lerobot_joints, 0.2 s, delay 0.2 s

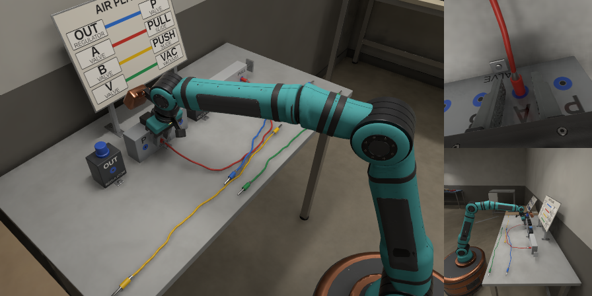R joints -14 18 83 -5 62 16, 879 191 920, 30 0 -95, 0 100 0, 33. Camera 174 725 1697, 47 -55 -69, -77 -64 -1
{"j1.pos": -14.3, "j2.pos": 17.6, "j3.pos": 82.9, "j4.pos": -4.8, "j5.pos": 62.1, "j6.pos": 15.6, "grip.pos": 30}

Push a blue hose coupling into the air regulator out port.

{"j1.pos": -13.7, "j2.pos": 14.3, "j3.pos": 83.6, "j4.pos": -1.7, "j5.pos": 64.3, "j6.pos": 5.4, "grip.pos": 30}
